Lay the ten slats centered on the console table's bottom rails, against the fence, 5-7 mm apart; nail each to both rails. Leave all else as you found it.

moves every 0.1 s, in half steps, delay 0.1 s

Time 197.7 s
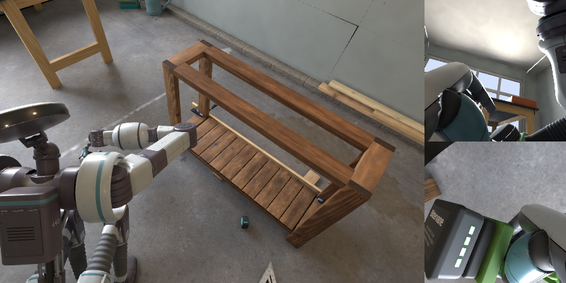C553 R371789486498519598497598481001t516563647i531580653m508590655e476740439 L339802455499514599552585489034t522479654i521405655m509446593e249785362

R496476496513482509500 L535494493e534526477
L508496497
hold
hold
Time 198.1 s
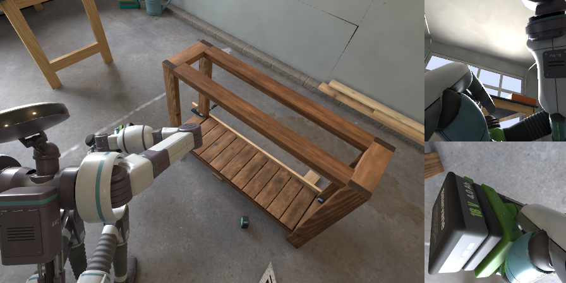C553 R369787486485509598498599490000t517568645i531577652m508587654e482737437 L346802454499515599554584488034t522479654i521405655m509446593e257791358

hold
R498488500493500509500
R500486498 L500496498
R500484498491500509500 L500494496
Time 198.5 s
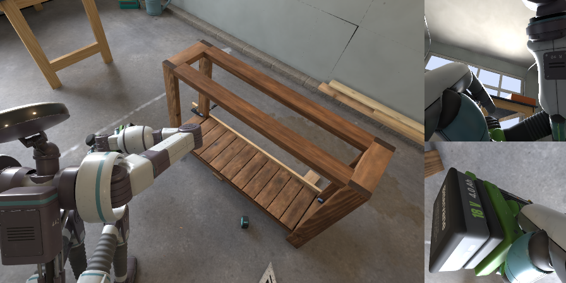C553 R369787486485508599497600491000t517568645i531577652m508587654e482738436 L346802454499515599554584488034t522479654i521405655m509446593e257791358

R500484498489502509500
R500488498489500509500
hold
R500488498491500507500 L500498500
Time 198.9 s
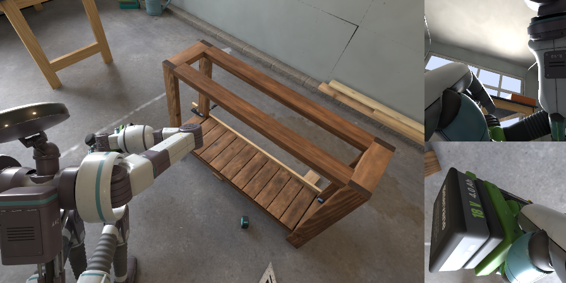C553 R369786486485510598495599489000t517568645i531577652m508587654e483737436 L346802454499515599554584488034t522479654i521405655m509446593e257791358

L504500521490498499500
L513500548476498500500
R500488498491500507500 L514500558474500499500e513502527
L511502553482500498500e511500529
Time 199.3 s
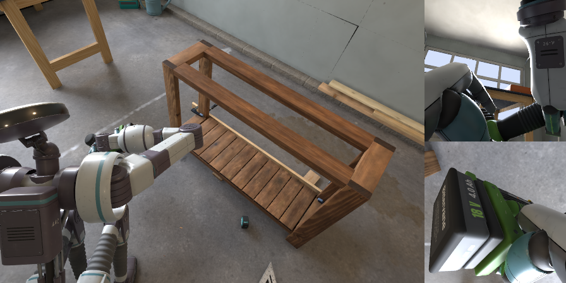C553 R369786486485510598495599489000t517568645i531577652m508587654e483737436 L347803461498526597554582479034t522479654i521405655m509446593e259792360

L505502549492500499500e509498527
R500486496491500507500 L504504543e512500523
L502504542e512500521
L502506542i500502500e512500521
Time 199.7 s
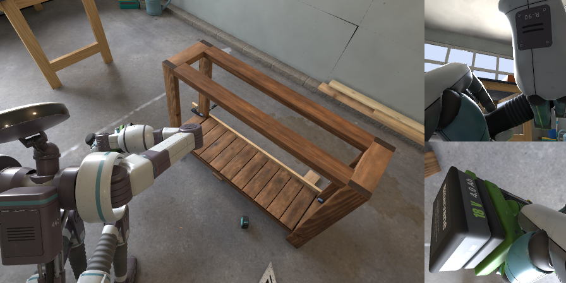C553 R369786486486510598495599489000t517568645i531577652m508587654e483737436 L348804471498531595554580475035t522479654i521403655m509446593e261792366

L501502528e508498517
R500488498 L499500512
hold
hold
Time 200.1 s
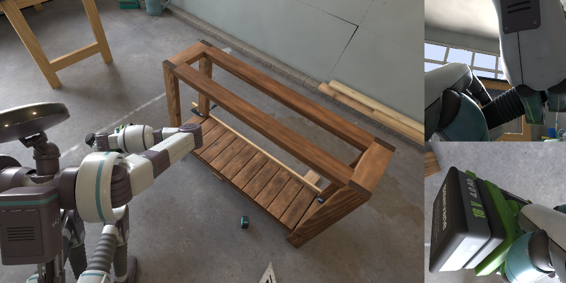C553 R369786486486510598495599489000t517568645i531577652m508587654e483737436 L349805476498531595554580475034t522479654i521405655m509446593e263792369

Lt500499500
Lt499496500i500504500
Lt500495500i501505500
Lt500495500i501505500
Lt500495499i501505500
Lt500495500i500501500
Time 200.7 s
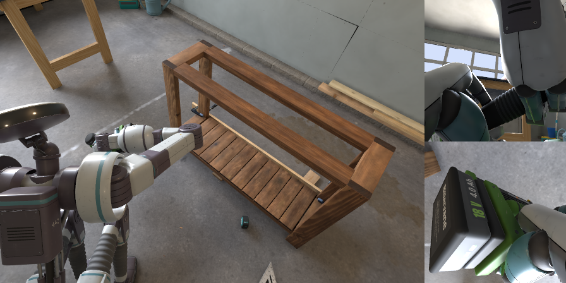C553 R369786486486510598495599489000t517568645i531577652m508587654e483737436 L349805476498531595554580475027t522475654i522409655m509446593e263792369

Lt500496500i500499500
Lt500501500
Lt500494499i501509499m500500499
Lt501482496i502521496m500500496
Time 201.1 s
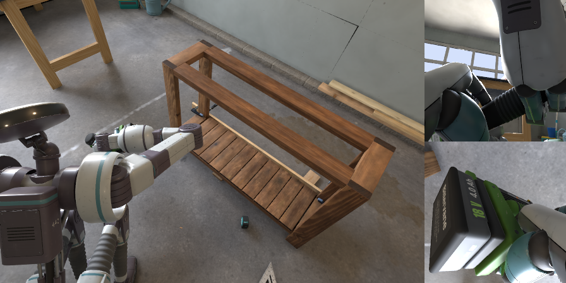C553 R369786486486510598495599489000t517568645i531577652m508587654e483737436 L349805476498531595554580475024t522471653i522409655m509446593e263792369

Lt502471492i504530492
Lt502473492i504527492m500500496
Lt502475492i504527492m500500496
Lm500500496
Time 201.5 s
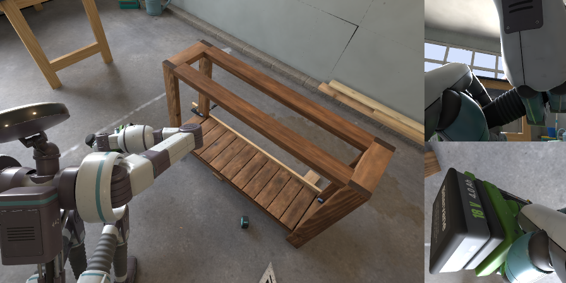C553 R369787486485510598495599489000t517568645i531577652m508588654e483737436 L348805476498531595554580475012t522464652i523417653m509446588e263792369

Lm500500496
Lt502475491m500500496
hold
Lt502475492m500500496
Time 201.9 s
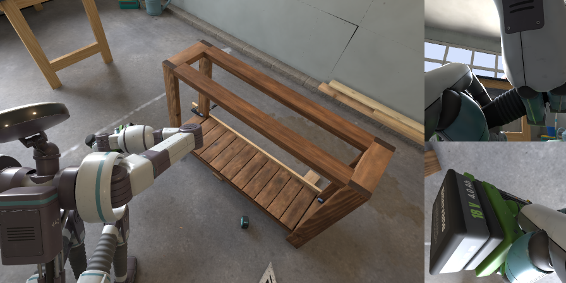C553 R369786486485510598496599490000t517568644i531577652m508588654e483737436 L348805476498532595554580474011t522463652i523418653m509445583e263791369

hold
L498490498501500506500
L496480498499502514500m500499498
L494470499496504522500
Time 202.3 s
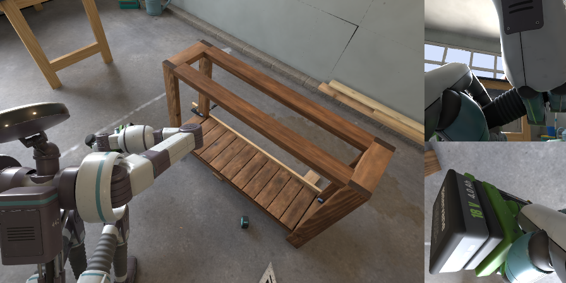C553 R369786486485510598495599490000t517568644i531577652m508587654e483737436 L348805476498532595553581474012t522464652i523419653m509445580e262791369

L492462499495506528500
Rt506505498 L492456499495508530500
L492452499495508532500i503519494e456466516
Rt505506497i499490497m500492498 L490450497495508532500e456464516
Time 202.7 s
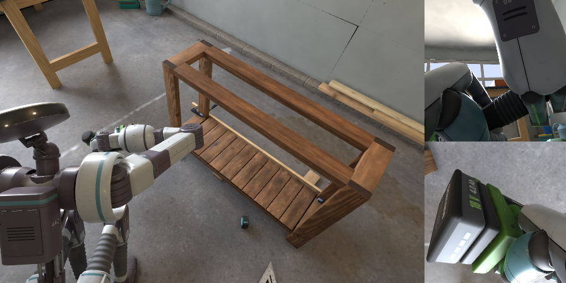C553 R369786486485511598493599488000t520568645i531577652m506580653e484737436 L346798476495537593534588466012t523466653i524424653m509444578e255787370

Ri499489497 L490446495495506530500e458464514
Rt505507497m500495499 L490448497495506528500i503519493
Rm500495499 L492454497496506524500
Ri499489497 L494466497497504514500
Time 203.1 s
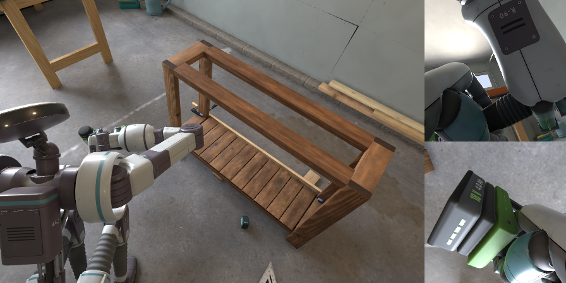C553 R368785486485512598491599487000t520568645i530576652m506576652e484737436 L345792476490540591515591461013t523468653i524425652m509444578e247780373

Rt505508496i499489497m500495498
Rt505509496
Rm500495498
hold
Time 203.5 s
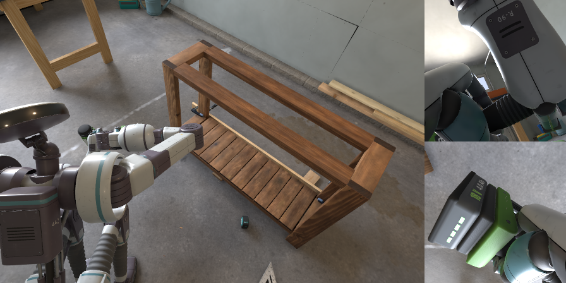C553 R368785486486513598490599486000t519567645i530576652m506576652e484737436 L344790476488541590508591459013t524469653i524426652m509444577e246778373

Ri500488496 B501499497
B503499490
L496482498 B506497480
B510496471
Ri499489497 B513495462
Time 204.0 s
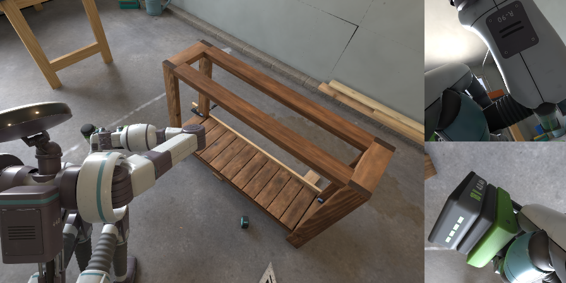C553 R374785487489512599490599486000t519567646i530576652m506575652e488737434 L350789478491541591507591459013t524469653i524426652m509444577e248778378

B516493454
B518492447
Ri500488496 B520491440
Rt505510496 B522490434
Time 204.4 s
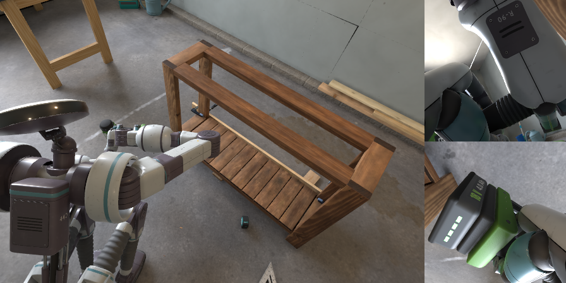C553 R397785492500513599488598488000t519567646i529576652m506575652e508737424 L372789485501541591502591459013t524469653i524426652m509444577e263778401

R508500497496496496500 B524489429
B526488425
R507500495495498493500m500495498 B527488422
B527487420
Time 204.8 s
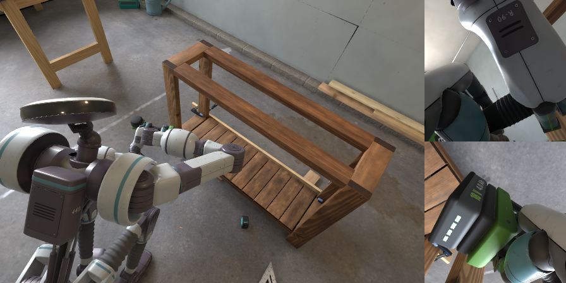C553 R441785493520513597486598490000t519568646i530576652m506575653e536737403 L415790492520541589494591459013t524469653i524426652m509444577e292778433

B527487419
B527487418
R505500494494496495500t505510495 B526488420
B526488422
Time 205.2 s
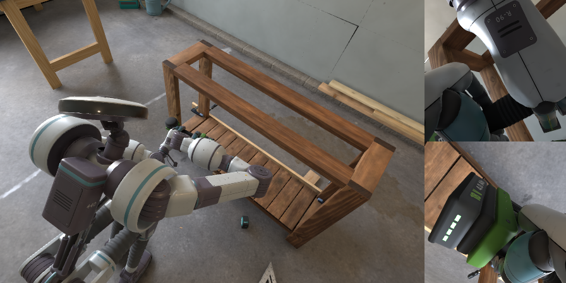C553 R498785481546514588484598493000t519568646i530576652m505575652e562737373 L473790486543541580483591462013t524469653i524426652m509444578e333778460

R503500492494496495500 B525488426
B523489430
B521490435
R501498494492496497500 B520491441
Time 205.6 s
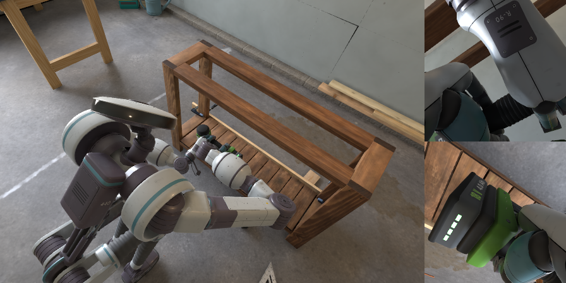C553 R541785459565514575484599496000t519568646i530576652m505575652e579736340 L518790470560541568475591467013t524469653i524426652m509444578e375779476

R501500494492496497500 B518493449
B515494456
B512495464
R501498492494498497500 B509496473
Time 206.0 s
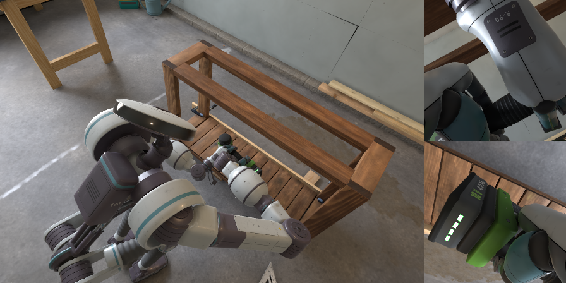C553 R568785438576514564483599498000t519568646i530576652m505575652e587736315 L546790453570542558470591471014t525469653i524426652m509444578e407779482

B506498483
R501500494494496497500 B503499492
hold
hold
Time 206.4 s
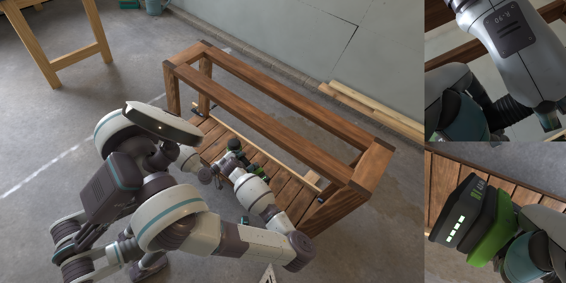C553 R577785429580514559484599498000t519568646i530576652m505575652e588736306 L556790445573541554468591473014t525469653i524426652m509444578e419779482

hold
hold
R498488498491500505500t505511495 L496490498500500500500
Le487512487
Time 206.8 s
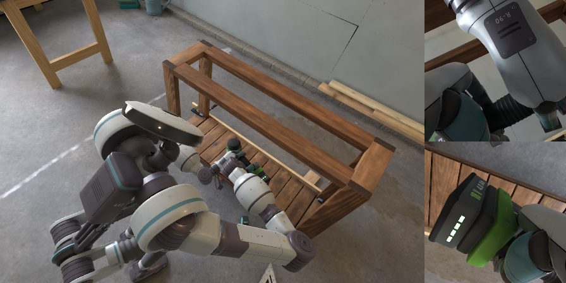C553 R576785429580514559484599498000t519568646i530576652m505575652e588736306 L556790445573541554468591473014t525469653i524426652m509444578e418778482

Rt505510495 Le471522473
Rm501494498 L498486498e464530462
Le460532456
Le461532452
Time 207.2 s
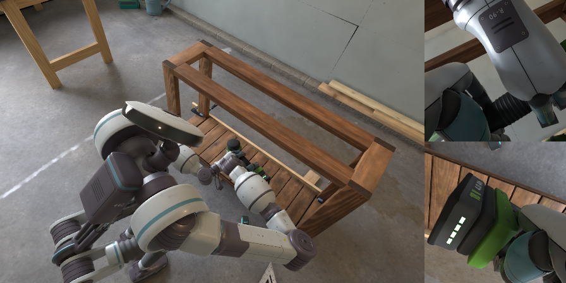C553 R576784429580516558483598497000t519568646i530577652m505575653e589735307 L556790445573542554468591473013t526469653i524427652m509444578e414783477

Le463532448
Le463532446
Le465530444
L496484500e468528442
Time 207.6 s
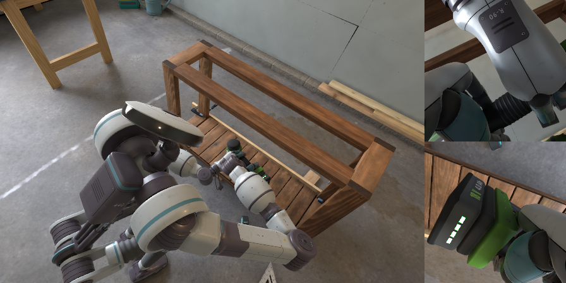C553 R576784429580516558483598496000t519568646i530577652m506575653e589735307 L556790445573542554468591473014t526469653i524427652m509444578e406791465

Le470528439
Le470528435
R498494498 Le473526431
Le475524429
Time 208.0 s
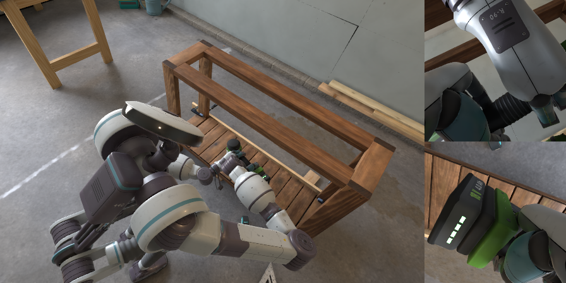C553 R576784429580516558483598496000t519568646i530577652m506575653e589735307 L556790445573542554468591473014t526469653i524427652m509444578e399797452

Rt505510495 Le480520438
hold
hold
R498494504498498502500 L495486506
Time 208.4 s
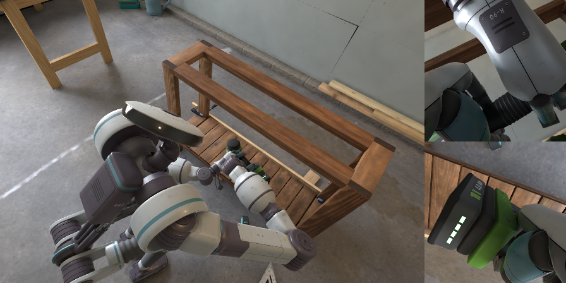C553 R576784429580516558483598496000t519568646i530577652m506575653e589735307 L556790445573542554468591473014t526469653i524427652m509444578e396801440

R488496539498494502500 L486490539500496498500
R480500578498490502500 L474492574500492498500
R474502600498486500500 L468494593502490498500
R474502602498486500500e488518583 L466492595502490500500
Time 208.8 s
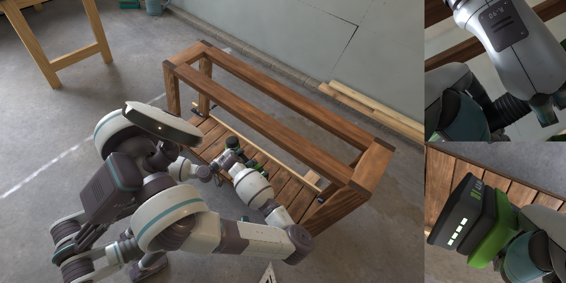C553 R574785438578516561482598496000t519568646i530577652m506575653e588737314 L554791453572541556469591472014t526469653i524427652m509444578e393800442

R472500600498488502500e486514583 L468494593500490500500
R472500600500488502500e485504585 L469494591500490500500
R472500600500486500500e486498581 L468496593500490500500
R472500600498486500500e484496579 L467494591502490500500
